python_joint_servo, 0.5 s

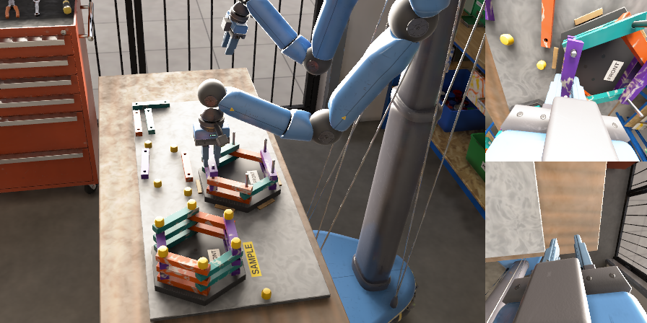R joints 35 3 127 0 -114 -45, 397 -438 1065, 24 -16 -96, 15 -97 20, 32. L joints -13 21 91 0 -112 -77, 539 106 997, 0 0 -100, -100 0 0, 21. Torso joints 796. Base. Camera 743 1385 2020, -18 -76 -62, -98 19 4
right.servo_j([0.615, 0.060, 2.221, 0.006, -1.992, -0.788])
right.gripper.move(0.032)
left.servo_j([-0.235, 0.364, 1.595, -0.004, -1.958, -1.337])
left.gripper.move(0.021)
torso.move(0.796)
base.move(0.000, 0.000, 0.000)

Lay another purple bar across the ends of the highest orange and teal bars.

left.servo_j([-0.236, 0.354, 1.555, -0.004, -1.910, -1.337])
left.gripper.move(0.032)
